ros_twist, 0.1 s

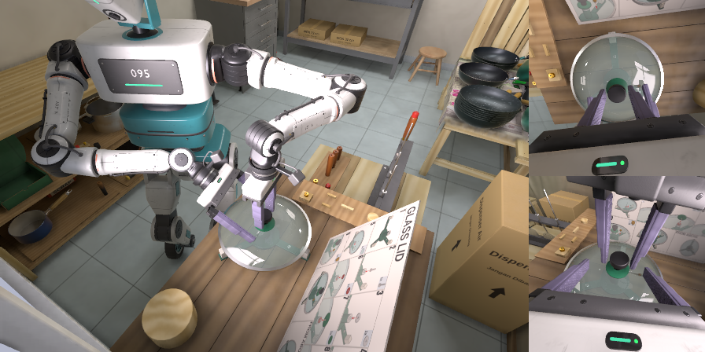R 364 319 81, 27 79 -55, 95 -33 0, 128. L 371 332 101, 0 0 -100, 91 -41 0, 52. Base. Camera 834 355 716, -70 -4 -71, -5 100 0

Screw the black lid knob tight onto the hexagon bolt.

right_twist: {linear: {x: 0.000, y: 0.000, z: 0.000}, angular: {x: 0.00, y: 0.00, z: 0.00}}
right_gripper: {position: 0.128}
left_twist: {linear: {x: 0.000, y: 0.000, z: 0.000}, angular: {x: 0.02, y: -0.01, z: 2.12}}
left_gripper: {position: 0.052}
cmd_vel: {linear: {x: 0.000, y: 0.000}, angular: {z: 0.00}}
